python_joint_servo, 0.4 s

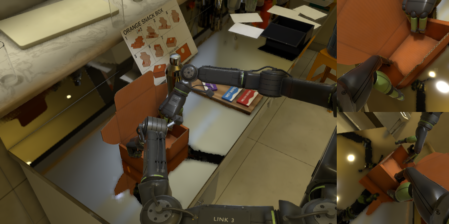R joints 69 18 -63 44 101 -71 -83, 617 -92 42, 16 8 -98, -7 100 7, 3, tips 17 36 124, 23 55 124, 5 53 123, -10 43 55, -22 42 52. L joints 77 28 -83 81 60 -68 38, 581 103 61, -15 9 -98, -94 29 17, 96, tips 15 9 124, 24 -102 126, 8 -102 125, -10 -40 66, -21 -39 59. Torso joints 388. Base. Camera 115 620 911, 43 -60 -67, -82 -58 -1
right.servo_j([1.208, 0.314, -1.106, 0.762, 1.757, -1.233, -1.448])
right.gripper.move(0.003)
right.move_thumb(0.017, 0.036, 0.124)
right.move_index(0.023, 0.055, 0.124)
right.move_middle(0.005, 0.053, 0.123)
right.move_ring(-0.010, 0.043, 0.055)
right.move_little(-0.022, 0.042, 0.052)
left.servo_j([1.342, 0.485, -1.455, 1.407, 1.054, -1.187, 0.661])
left.gripper.move(0.096)
left.move_thumb(0.015, 0.009, 0.124)
left.move_index(0.024, -0.102, 0.126)
left.move_middle(0.008, -0.102, 0.125)
left.move_ring(-0.010, -0.040, 0.066)
left.move_little(-0.021, -0.039, 0.059)
torso.move(0.388)
base.move(0.000, 0.000, 0.000)

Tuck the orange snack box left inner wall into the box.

right.servo_j([1.196, 0.295, -1.106, 0.710, 1.764, -1.242, -1.478])
right.gripper.move(0.000)
right.move_thumb(0.019, 0.069, 0.108)
right.move_index(0.021, 0.043, 0.118)
right.move_middle(0.005, 0.044, 0.118)
right.move_ring(-0.011, 0.043, 0.056)
right.move_little(-0.021, 0.042, 0.052)
left.servo_j([1.348, 0.552, -1.468, 1.436, 1.114, -1.070, 0.461])
left.gripper.move(0.082)
left.move_thumb(0.015, -0.005, 0.126)
left.move_index(0.023, -0.098, 0.126)
left.move_middle(0.006, -0.096, 0.126)
left.move_ring(-0.010, -0.040, 0.064)
left.move_little(-0.021, -0.039, 0.057)
